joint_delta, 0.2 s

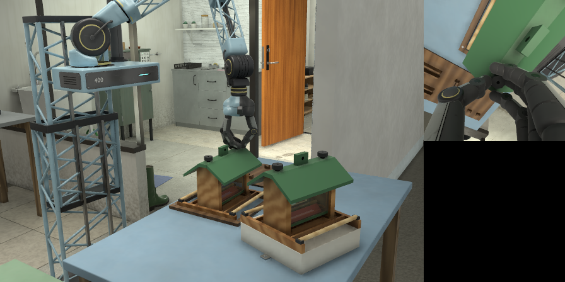R joints -63 54 -39 119 67 33 117, 532 279 201, -1 -1 -100, -80 -60 1, 22, tips 0 -16 175, 30 0 172, 0 29 180, -30 1 172. Torso joints 738. Base. Camera 1483 -933 609, -65 72 -25, 75 66 -3

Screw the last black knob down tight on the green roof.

R502496504506510493495499t500499500i500500500m500501501r500500500 B500500500
